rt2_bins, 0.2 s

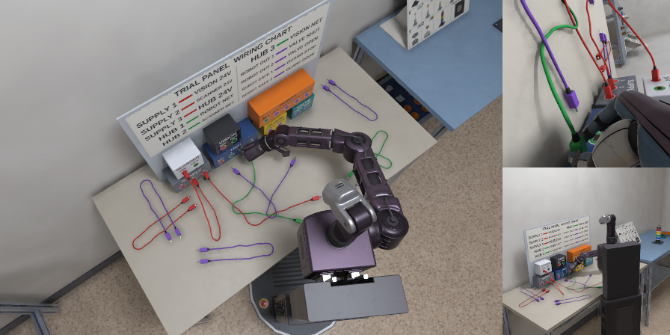R 472 215 45, 41 36 -84, -60 80 5, 3, tips 13 28 104, 14 50 106, 6 37 53, -8 36 47, -19 35 43. Base. Camera -114 237 1322, 38 -3 -92, -9 -100 -1

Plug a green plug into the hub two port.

0 131 130 128 130 129 133 254 128 128 128 128 127 128 128 128 128 128 128 128 128 128 128 128 128 128
